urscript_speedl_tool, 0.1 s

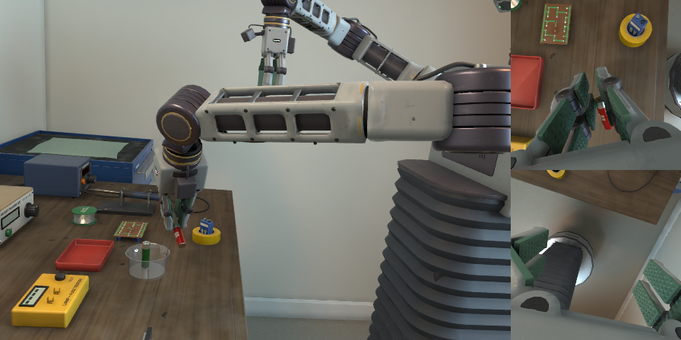R 41 50 1082, 0 100 0, -8 0 100, 112. L -127 282 758, -13 88 46, 91 -9 42, 13. Camera 389, 2 23 97, 100 -10 0

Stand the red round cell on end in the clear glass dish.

speedl(in_tool([0.000, -0.001, 0.000, 0.00, 0.00, 0.00]), a=5) # right
rq_move(0) # right
speedl(in_tool([0.001, -0.076, -0.058, 0.00, 1.16, -0.09]), a=5) # left
rq_move(255) # left
